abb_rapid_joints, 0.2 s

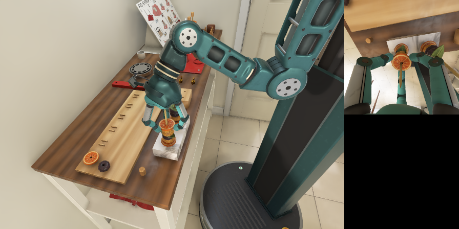R joints 23 -3 125 22 -89 150, 387 -84 956, 0 0 -100, -97 -24 0, 43, tips 0 -30 152, 25 15 152, -26 15 152. Torso joints 783. Base. Camera 478 296 1356, -20 -70 -69, -94 34 -7
MoveAbsJ [22.8,-2.7,125.4,22.5,-88.7,149.8], vmax, fine, tool0;
g_MoveTo 42.9;
Set_thumb [0.0,-30.3,151.8];
Set_index [25.2,14.5,152.0];
Set_middle [-25.8,14.9,151.9];
Set_torso [783.3];
Set_base [0.0,0.0,0.0];

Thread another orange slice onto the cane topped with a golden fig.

g_MoveTo 28.5;
Set_thumb [0.0,-26.3,150.8];
Set_index [21.2,10.5,150.0];
Set_middle [-21.8,10.9,150.9];
Set_base [-0.2,0.0,0.0];
